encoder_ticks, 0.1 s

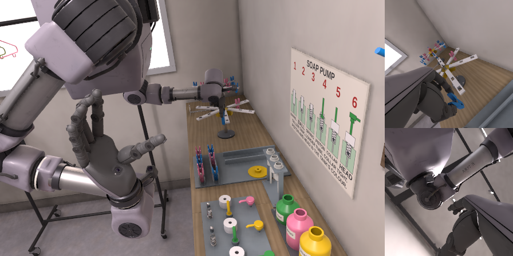R joints -60 -4 128 7 109 -10, 70 -301 586, 60 -28 75, -75 12 65, 96, tips 15 -12 123, 26 105 124, 5 106 125, -16 106 122, -40 102 103. L joints -22 27 112 -11 -89 92, 299 491 226, 0 -1 -100, -15 -99 1, 10, tips 14 -29 124, 22 -62 126, 5 -45 63, -12 -43 55, -28 -39 51. Torso joints 698. Base. Camera 177 -692 747, -2 90 -44, 99 -5 -14
1365,2006,3509,2130,3291,1931,96,15,-12,123,26,105,124,5,106,125,-16,106,122,-40,102,103,1799,2359,3318,1920,1035,3100,10,14,-29,124,22,-62,126,5,-45,63,-12,-43,55,-28,-39,51,698,0,0,2048

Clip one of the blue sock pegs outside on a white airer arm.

1366,2006,3509,2131,3291,1931,96,15,-12,123,26,105,124,5,106,125,-16,106,122,-40,102,103,1893,2402,3251,1981,917,3206,0,18,-41,120,21,-49,122,5,-44,63,-12,-43,56,-28,-40,50,698,0,0,2048
